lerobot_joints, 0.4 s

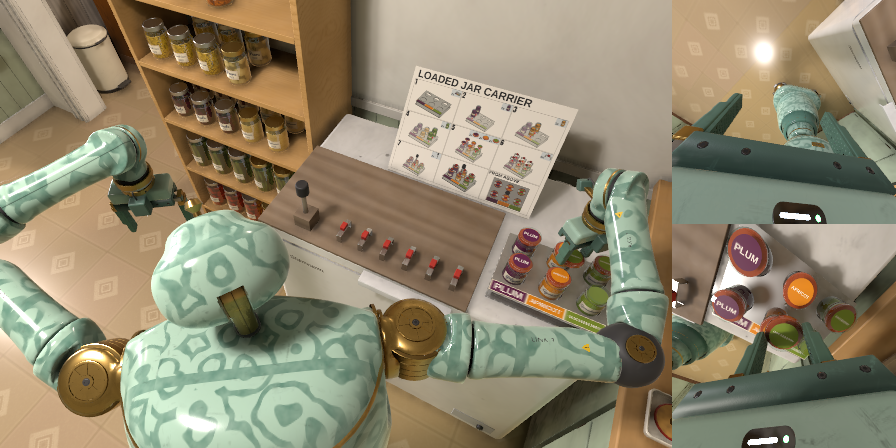R joints 95 108 -75 92 -131 123 -68, 286 -650 153, 1 0 -100, 18 -98 0, 50. L joints 128 51 -93 115 156 -123 108, 419 218 249, 0 0 -100, 0 -100 0, 110. Torso joints 271. Base. Camera -171 -121 968, 60 -3 -80, -10 -99 -4
{"right_j1.pos": 95.3, "right_j2.pos": 107.6, "right_j3.pos": -75.4, "right_j4.pos": 92.1, "right_j5.pos": -130.8, "right_j6.pos": 123.4, "right_j7.pos": -68.2, "right_grip.pos": 46, "left_j1.pos": 128.4, "left_j2.pos": 50.9, "left_j3.pos": -93.4, "left_j4.pos": 115.3, "left_j5.pos": 156.4, "left_j6.pos": -122.6, "left_j7.pos": 108.3, "left_grip.pos": 100, "t1.pos": 270.7, "forward.pos": 0.0, "left.pos": 0.0, "turn_left.pos": 0.0}

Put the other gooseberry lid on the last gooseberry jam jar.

{"right_j1.pos": 97.8, "right_j2.pos": 114.5, "right_j3.pos": -80.6, "right_j4.pos": 86.9, "right_j5.pos": -130.1, "right_j6.pos": 119.8, "right_j7.pos": -78.3, "right_grip.pos": 35, "left_j1.pos": 128.2, "left_j2.pos": 50.8, "left_j3.pos": -93.4, "left_j4.pos": 115.3, "left_j5.pos": 156.2, "left_j6.pos": -122.5, "left_j7.pos": 108.2, "left_grip.pos": 100, "t1.pos": 271.4, "forward.pos": -0.3, "left.pos": -0.1, "turn_left.pos": 0.0}
